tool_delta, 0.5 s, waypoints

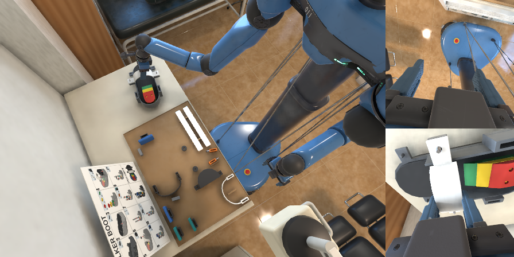R -286 1014 684, -25 97 -8, 31 0 -95, 43. L 354 1017 148, 0 100 0, -50 0 87, 94. Base. Camera 1121, -1 94 34, 100 1 0

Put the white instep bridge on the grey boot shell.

R500500500500500500513 L500500500 B500500500
